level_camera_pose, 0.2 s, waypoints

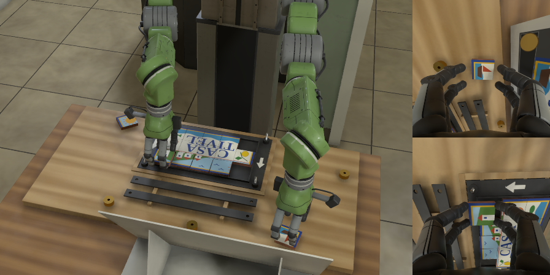R -108 949 999, 0 100 0, 25 0 97, 45, tips 18 -29 146, 18 32 146, -18 31 146, -18 -30 146. L 196 944 765, 0 100 2, -44 2 -90, 56, tips 18 36 146, 18 -36 146, -18 -37 146, -18 36 146. Base. Camera 1004, 0 66 75, 100 -1 0
R473737500500600500525500597045t500500500i500500500m500500500r500500500 L549736441500600502456502410056t500500500i500500500m500500500r500500500 B500500500

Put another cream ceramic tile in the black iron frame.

R473737500500600500525500597030t500510498i500487497m500488497r500511497 L549736440500600500456500410056
